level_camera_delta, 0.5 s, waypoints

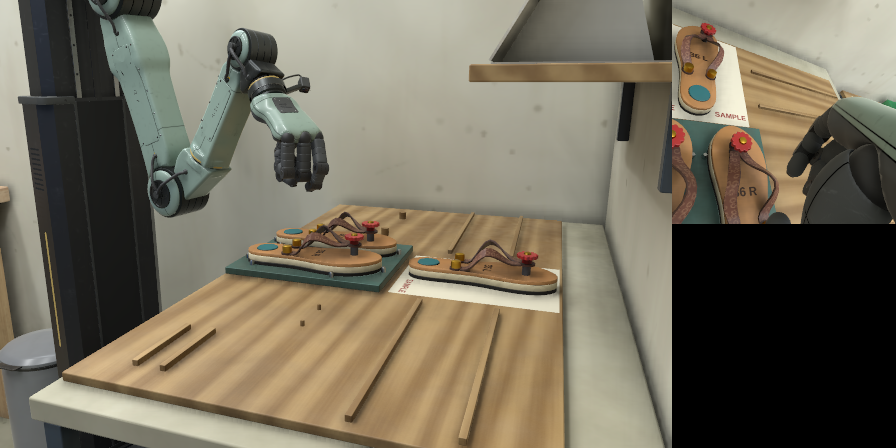R -62 193 982, 0 100 -1, 55 -1 -84, 23, tips 22 27 128, 22 86 130, 8 53 89, -13 49 79. Base. Camera 343, 0 25 97, 100 0 0

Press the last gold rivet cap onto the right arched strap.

R464499525501488500501t500500501i500500500m500500500r500500500 B500500500
